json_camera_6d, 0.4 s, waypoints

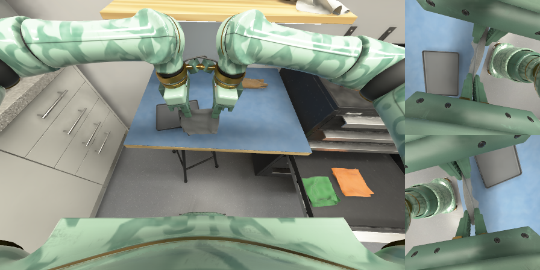R 39 -71 428, -16 50 85, -1 -87 50, 10. L -47 -72 427, 16 50 85, 0 86 -50, 4. Base. Head 0 58. Camera 1302, 0 -53 -85
{"right": {"position": [0.039, -0.071, 0.428], "rotation": [-0.988, -0.072, -0.138, -0.007, -0.866, 0.501], "gripper": 0.010}, "left": {"position": [-0.047, -0.072, 0.427], "rotation": [0.988, -0.079, -0.136, 0.000, 0.865, -0.503], "gripper": 0.004}, "base": [0.000, 0.000, 0.000], "head": [-0.001, 1.013]}

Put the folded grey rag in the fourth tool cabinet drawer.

{"right": {"position": [0.040, -0.072, 0.427], "rotation": [-0.988, -0.070, -0.135, -0.007, -0.867, 0.498], "gripper": 0.006}, "left": {"position": [-0.046, -0.072, 0.426], "rotation": [0.988, -0.077, -0.135, 0.000, 0.869, -0.496], "gripper": 0.001}, "base": [-0.041, -0.092, 0.002], "head": [-0.001, 1.012]}
